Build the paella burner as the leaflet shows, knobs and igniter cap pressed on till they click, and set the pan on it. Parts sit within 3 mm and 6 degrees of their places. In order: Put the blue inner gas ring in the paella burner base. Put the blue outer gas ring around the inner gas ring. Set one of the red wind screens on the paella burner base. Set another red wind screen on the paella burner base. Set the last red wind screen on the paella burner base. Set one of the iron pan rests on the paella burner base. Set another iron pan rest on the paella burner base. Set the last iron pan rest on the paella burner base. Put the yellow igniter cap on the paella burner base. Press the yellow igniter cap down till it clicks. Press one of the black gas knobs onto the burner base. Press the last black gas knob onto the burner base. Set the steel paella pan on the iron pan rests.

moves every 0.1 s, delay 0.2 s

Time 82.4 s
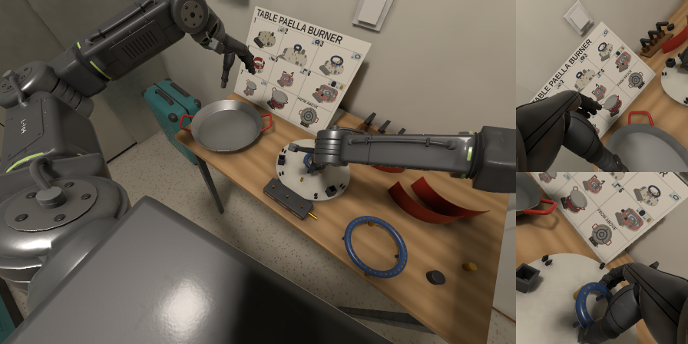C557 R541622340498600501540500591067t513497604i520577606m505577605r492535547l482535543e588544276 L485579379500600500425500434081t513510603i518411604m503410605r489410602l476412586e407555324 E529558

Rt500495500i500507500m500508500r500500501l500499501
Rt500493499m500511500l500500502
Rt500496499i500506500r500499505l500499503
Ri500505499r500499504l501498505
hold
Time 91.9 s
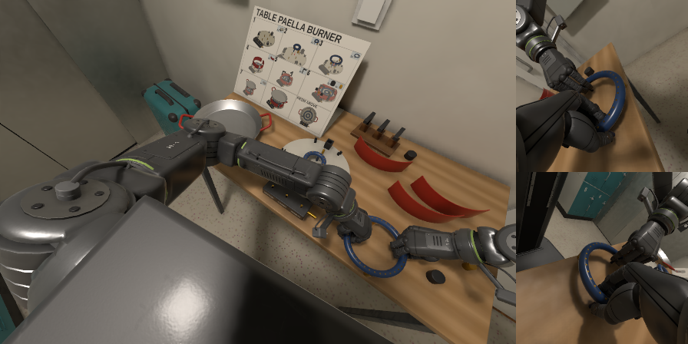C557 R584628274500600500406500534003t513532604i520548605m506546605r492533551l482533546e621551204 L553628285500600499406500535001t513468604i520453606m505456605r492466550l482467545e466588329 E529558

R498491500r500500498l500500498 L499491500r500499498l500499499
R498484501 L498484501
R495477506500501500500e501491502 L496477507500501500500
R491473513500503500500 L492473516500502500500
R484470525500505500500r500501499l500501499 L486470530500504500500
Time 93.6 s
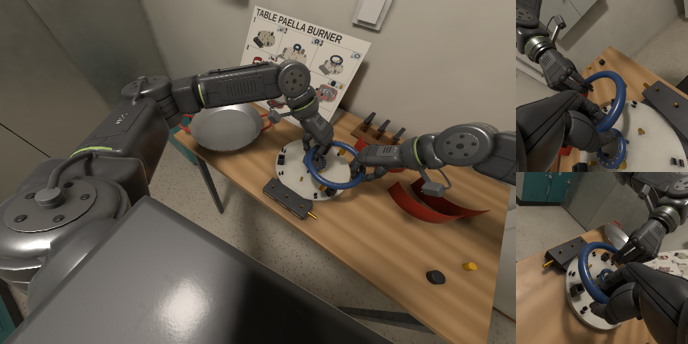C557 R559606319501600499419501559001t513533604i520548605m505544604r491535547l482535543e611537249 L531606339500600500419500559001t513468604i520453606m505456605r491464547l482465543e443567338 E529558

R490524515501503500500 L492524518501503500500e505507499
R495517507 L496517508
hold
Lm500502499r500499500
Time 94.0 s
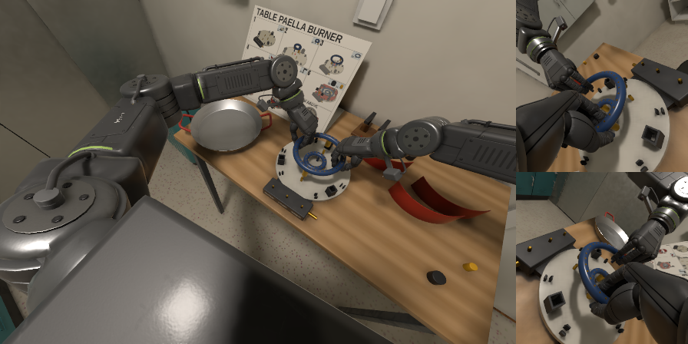C557 R553614328500600499422501563001t513533604i520548605m505544604r491535547l482535543e606540257 L527614349500600499423500563001t513469604i520453606m505456605r491464547l482465543e443568337 E529558

hold
hold
hold
hold
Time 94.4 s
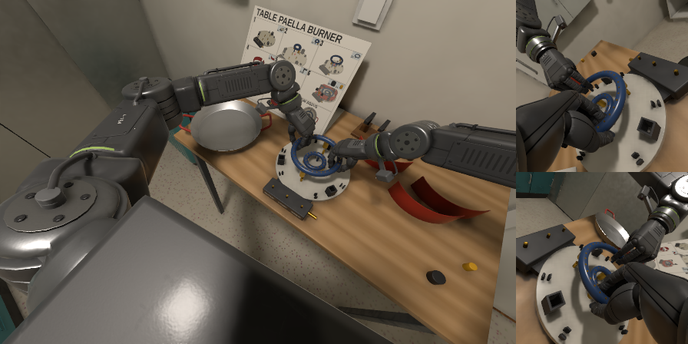C557 R553616329500600500423500563001t513533604i520548605m505544604r491535547l482535543e606540257 L527615350500600500423500564001t513468604i520453606m505456605r491464547l482465543e443568337 E529558

L500499498
R501499498t500511496i498494498m500498499r500501500
L501499498
hold
Li498508497
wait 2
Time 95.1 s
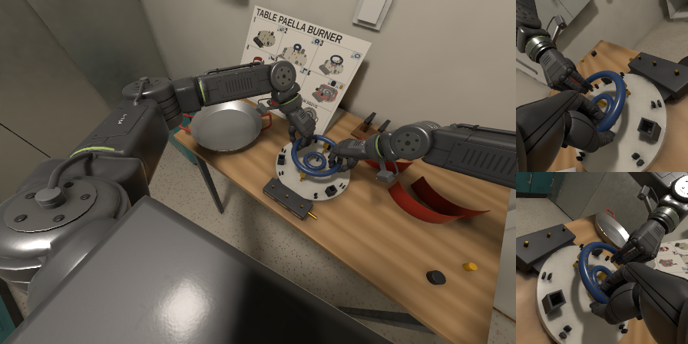C557 R553616328500600500423500563001t512533604i519548605m505545604r491536547l482535543e606540257 L527616350500600500423500563001t513468604i520453606m505456605r491464547l482465543e443568337 E529558

R500501499499500501500 L501501499498501500500
R501503499498500501500 L501503499497501501500e508498502
R501505500 L501505499e507497502
R500505500 L501506499e506496502
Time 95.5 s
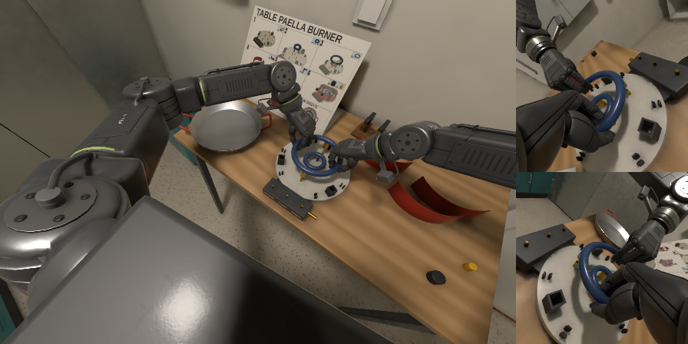C557 R554616328500600499423501563001t512533604i519548605m505545604r491536547l482535543e607541257 L528616350499600498423501564001t513468604i519453605m505456605r491464547l482465543e444568337 E529558

R500506499 L500506499
R499506499 L500506498
R499506499 L500506498m500501500
R499506499 L500506498
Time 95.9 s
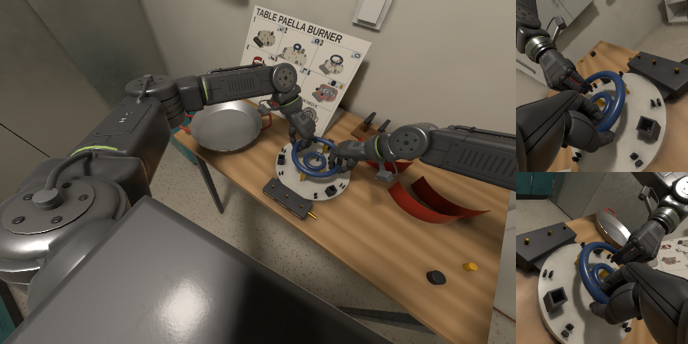C557 R554618328499600498423501563001t512533604i519548605m505545604r491536547l482535543e606543258 L528618350499600498423501564001t513468604i519453605m505456605r491464547l482465543e445568337 E529558

R500508499 L500508499
R500510499 L500510498
R500510499 L500510498
R499508499 L500508498
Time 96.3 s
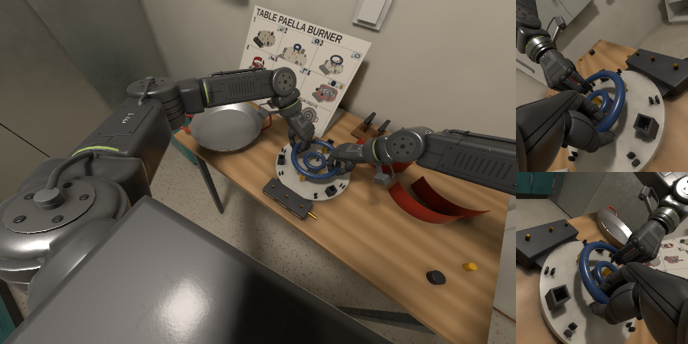C557 R554621329499600498423501563001t512533604i519547605m505545604r491536547l482535543e606545258 L528621350499600497423501564001t513469604i519453605m505456605r491464547l482465543e445569337 E529558

R499504499
L500502499
L500500499
R499500499
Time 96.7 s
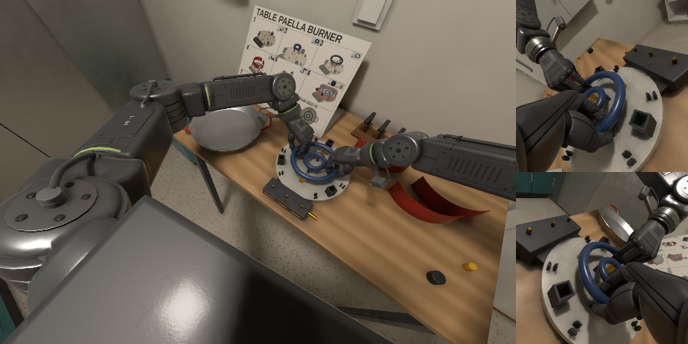C557 R554624329499600498423501563001t512533604i519547605m505545604r491536547l482535543e606546259 L528624349499600497423501564001t513469604i519453605m505456605r491464547l482465543e446570337 E529558

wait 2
R500499499502500504500t501506498i500497499m500499500 L500500499498500497500t500494498i500503499
R500498498505500507500t501500500i500500501m500500501 L499499500495500494500t500499500i500501500m500501500
R501497498507501509500t500499500i500501500m500501500 L499497500493500492500t500501500i500499500m500499500
R501496497508501510500t500499500i500501500m500502500 L498496500492499490500t500501500i499498500m500498500
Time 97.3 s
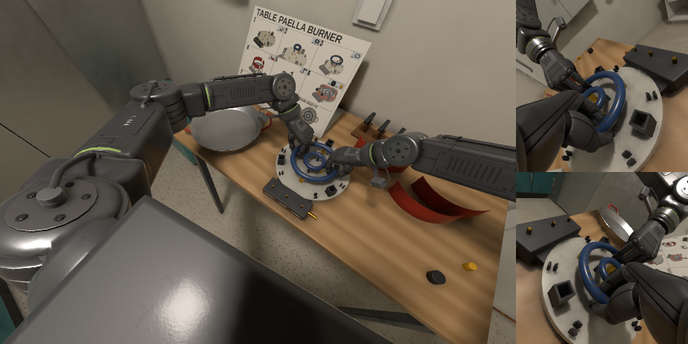C557 R554624329497600499423499563001t512532604i519547605m505545605r491536547l482535543e607548257 L528624350500600496423503564002t513469604i520453605m505456605r491464547l482465543e445571337 E529558

R501496498509500510500t500498500i500501499m500503499 L498495500492499490500t500502500m500497500
R501495497508500509500t500498500i500502500 L498494500492499490500t500502500i500498500m500497500
R501493498506500506500t500494500i500506500m500508500r500499503l500499503 L499493500t500507499i500493499m500490499r500502502l500500502
R501490498i500507500m500509500 L499491499t500506500i501493499m500489499r500501502l500501503
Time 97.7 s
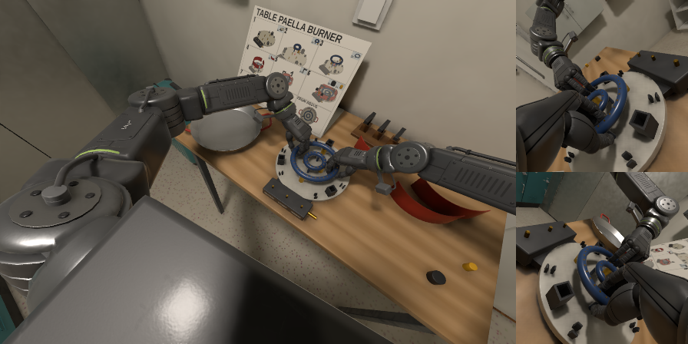C557 R554623328485598509424483563008t512529604i520551605m505548605r491536547l482535543e611555251 L528622350512598486424518562008t512472605i519450606m505453606r491464547l482465543e443574335 E529558

R500488499501500502500i500507499m500509500r500498506l501498505 L499488499t500504500m500490499r500502505l500502505
R500487499i500503500m500505500r500500503l500500503e501492500 L499487499t500501500i501499500m500496500r500500504
R500490499i500499500m500501500r500500503e500493501 L499490499m500501501r500501503l500500503e500494502
R500494499i500497500m500498500r500500502l500500501e500496501 L500494499m500503501r500500502l501500501
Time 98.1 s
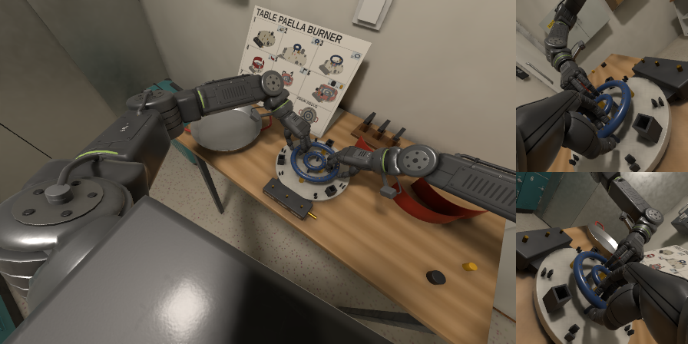C557 R554620329482598512425479562020t512524604i520558605m505557605r491534551l482533547e612555249 L528620350515598484425522562022t512477605i520443605m505442605r491466551l482467547e442574335 E529558

Ri500497500m500497500l500500501e500499500 L500497499m500503500r500500502l501500501
Lr500500502l501500501
Rr500500501l501500501 Ll500500501
Lr500500501l500500501
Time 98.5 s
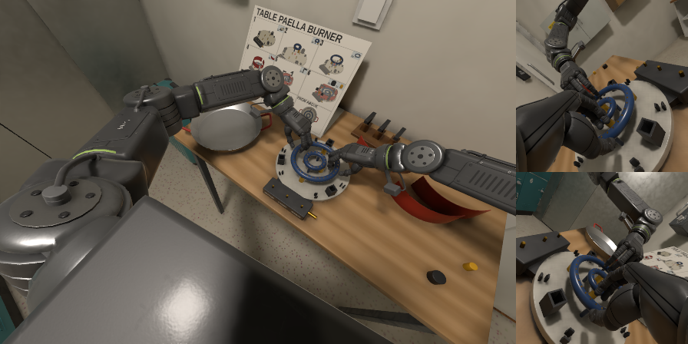C557 R554618329482598512425479562019t512524604i520555605m505556605r491534554l481534548e612553249 L528617350515598484425522562020t512477604i520445605m505445605r492466554l482467549e442572336 E529558

R499494499t500495500i500505500m500504500r500500501 L500494499r500500501
R499485499l500500501 L500485499
R503477497500503499500r500499501 L497474499500497500500
R509473493500508499500l500499501 L493467500501491501500
R518475489499516498500 L486464501502483502500
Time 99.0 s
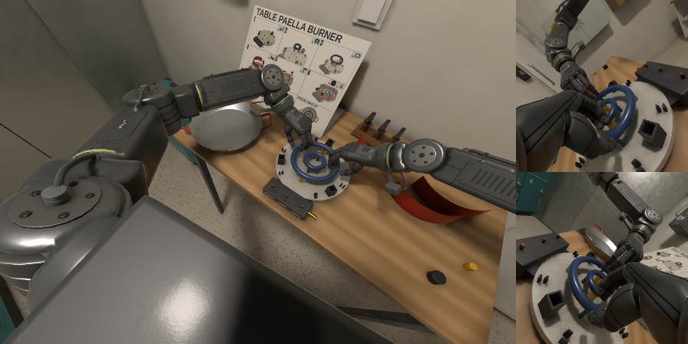C557 R554614328482598512425479563027t512520604i520560605m505559605r491534555l482534550e612550248 L527614350515598484424522561020t512477604i520445605m505445605r492466555l482467550e441571336 E529558

R527480484498525497500 L480464502503474504500e459475495
R533486480497529497500e499440483 L476466503503469505500
R534491479496530498500e504465476 L476471503503468505500
R532495479496529498500e512498469 L477475503502469505500
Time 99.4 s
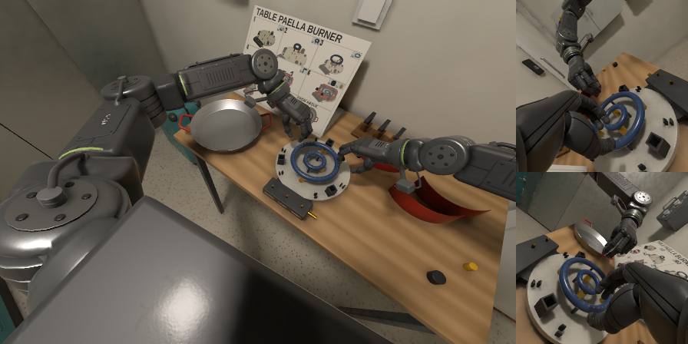C557 R561608325488598514439482577028t512519604i520560605m505560605r492534556l482533550e614533243 L523603351515598490412518545020t512477604i520445605m505445605r492466555l482467550e429563335 E529558

R535498480496531498500 L477477503501468505500
R541499479496535498500 L475477504501464506500
R545499477496539498500 L473479504500462507500
R547499476495540498500 L473482505500462507500
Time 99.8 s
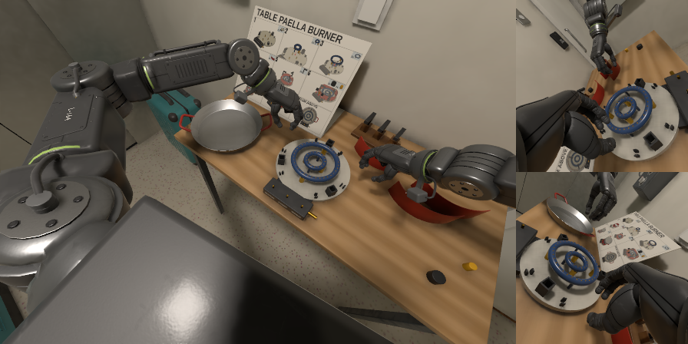C557 R572607318494599512468487594028t512519604i520560605m505560605r492534556l482533550e618536231 L515595353510599497401511509020t512477604i520445605m505445605r492466555l482467550e417556331 E529558

R547500475495541499500e506509472 L476490505499466507500
R548501475494541499500e504505478 L481498504499472505500
R547504475494540500500e502504484 L486503503499480504500
R544508477494538501500e502504487
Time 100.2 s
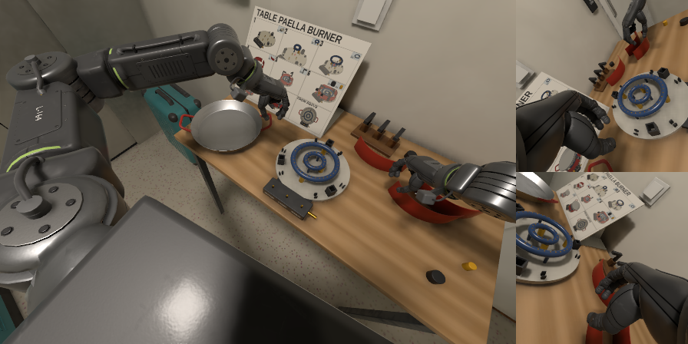C557 R588606310500600508514492599028t512519604i520560605m505560605r492534556l482533550e621540221 L506590355503600500405503468020t512477604i520445605m505445605r492466555l482467550e411552328 E529558

R538513479495533501500e501505493
R530518483496526501500
R521517488497518500500
R511512493
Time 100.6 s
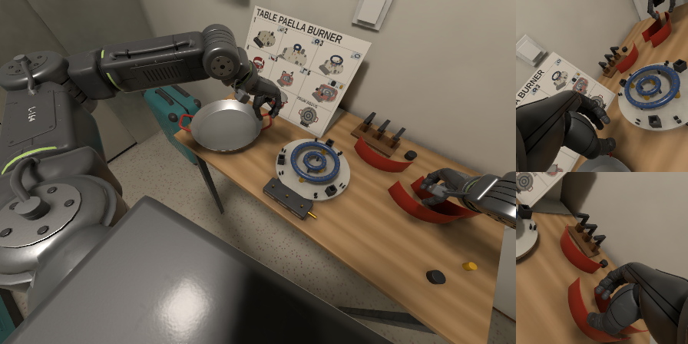C557 R602609303500600502553498585028t512519604i520560605m505560605r492534556l482533550e621541217 L503591355500600500410500456020t512477604i520445605m505445605r492466555l482467550e410552327 E529558

hold
hold
hold
hold
